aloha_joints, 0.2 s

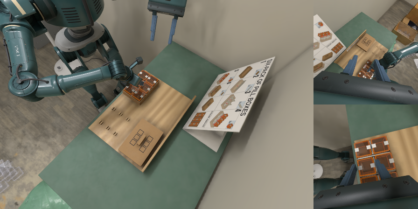R joints 77 28 -86 96 -84 64 -36, 442 17 69, -8 50 -86, 99 17 1, 55. L joints 89 24 -46 87 -98 94 5, 539 54 375, 37 -52 -77, -81 -58 0, 48. Torso joints 383. Camera 807 -271 739, -26 35 -90, 70 71 8
[1.561, 0.425, -0.804, 1.517, -1.705, 1.638, 0.081, 0.44, 1.350, 0.486, -1.502, 1.672, -1.472, 1.114, -0.631, 0.50, 0.383]

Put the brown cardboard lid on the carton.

[1.561, 0.425, -0.803, 1.517, -1.705, 1.639, 0.081, 0.44, 1.359, 0.491, -1.494, 1.676, -1.463, 1.123, -0.631, 0.50, 0.383]
